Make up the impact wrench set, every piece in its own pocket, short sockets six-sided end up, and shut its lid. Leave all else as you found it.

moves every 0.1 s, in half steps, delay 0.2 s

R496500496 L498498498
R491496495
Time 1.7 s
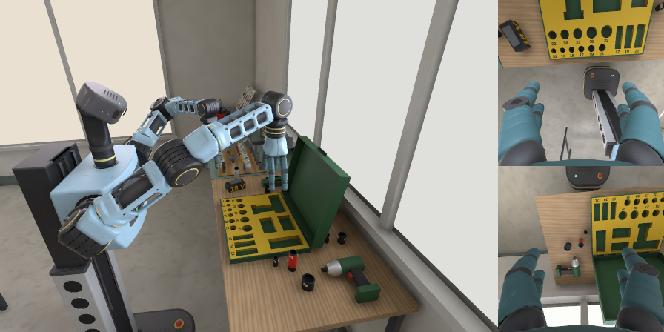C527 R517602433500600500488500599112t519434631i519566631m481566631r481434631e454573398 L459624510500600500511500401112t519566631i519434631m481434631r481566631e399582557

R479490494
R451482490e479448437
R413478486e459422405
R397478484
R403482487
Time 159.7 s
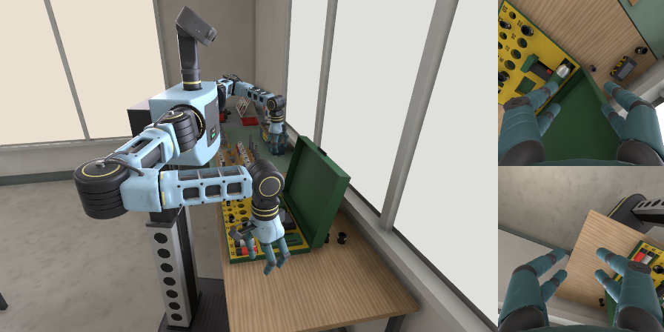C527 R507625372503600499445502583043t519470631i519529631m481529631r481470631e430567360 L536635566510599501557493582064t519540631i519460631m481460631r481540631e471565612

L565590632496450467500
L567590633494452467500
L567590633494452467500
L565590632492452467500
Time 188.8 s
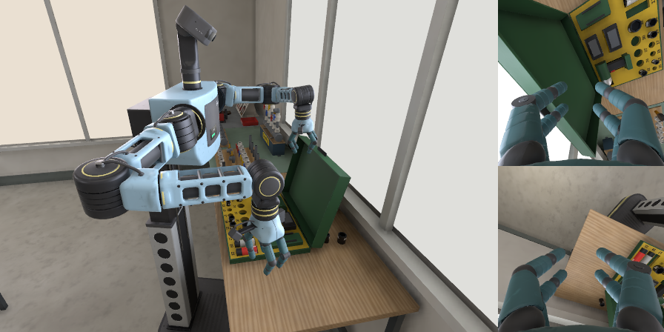C527 R507625372503600499445502583043t519470631i519529631m481529631r481470631e430567360 L558607507506600504402505518039t519528631i519472631m481472631r481527631e523567573

L602456544493446509500
L571486532495462506500
L538518520498478502500
L517540512
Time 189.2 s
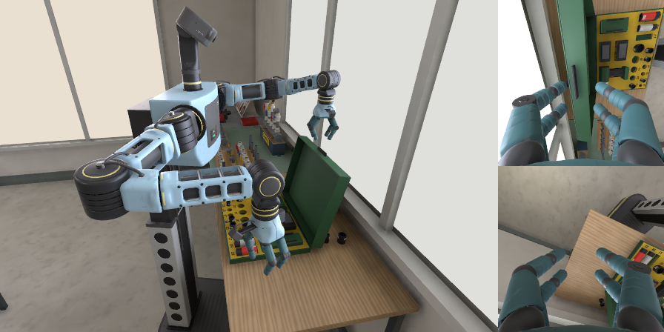C527 R507625372503600499445502583043t519470631i519529631m481529631r481470631e430567360 L575598514498600500401498487040t519528631i519472631m481472631r481528631e525563568

L504538504
L500526502
hold
L498504502
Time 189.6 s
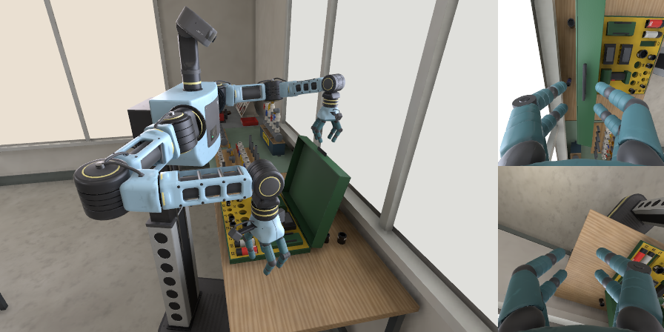C527 R507625372503600499445502583043t519470631i519529631m481529631r481470631e430567360 L577603515498600499402498482040t519528631i519472631m481472631r481528631e525565568

hold
hold
L498500504
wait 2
L497500506
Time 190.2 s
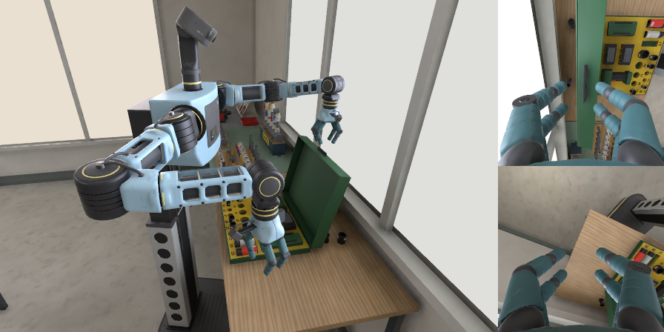C527 R507625372503600499445502583043t519470631i519529631m481529631r481470631e430567360 L577604515498600499402498482040t519528631i519472631m481472631r481528631e525565568

hold
hold
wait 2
L496508502t500495501i500505500m500504501r500494500
L494520499
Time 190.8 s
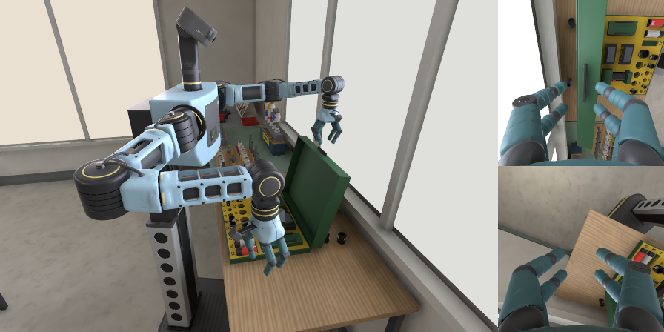C527 R507625372503600499445502583043t519470631i519529631m481529631r481470631e430567360 L577604515498600499402498482040t519528631i519472631m481472631r481528631e525565569

L490536499t500495500i500505500m500505500r500494500
L490546497500500502500t500494500i500505500m500505500r500494500
L490548499t500494500i500505500m500506500r500494500
L490546499t500494500i500505500m500505500r500494500
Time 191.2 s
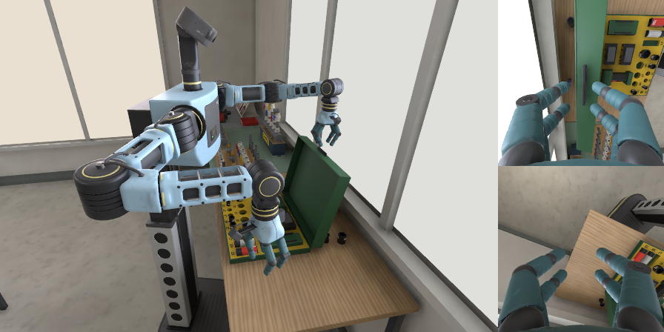C527 R507625372503600499445502583043t519470631i519529631m481529631r481470631e430567360 L577608515498600499402498482028t519522631i519478631m481477631r481521631e525567569

L492536499t500494500i500505500m500505500r500494500
L494526499t500494500i500505500m500505500r500494500
Lt500494500i500505500m500505500r500494500
L496506502t500494500i500505500m500505500r500494500
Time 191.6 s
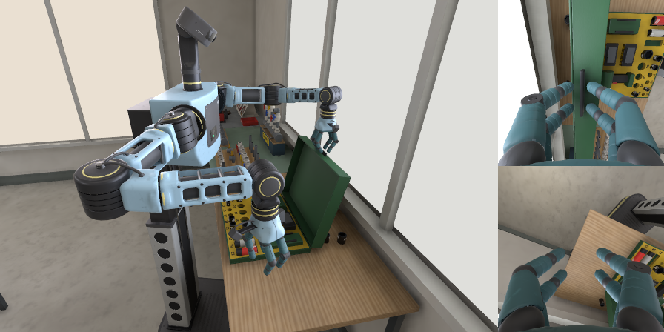C527 R507625372503600499445502583043t519470631i519529631m481529631r481470631e430567360 L576615514497600499402497482014t519514632i519483631m481483631r481514631e525570569

Lt500494500i500505500m500505500r500495500
Lt500499500i500505500m500505500r500495500
Li500505500m500505500r500499500
Lt500495498i500507497m500507497r500494497
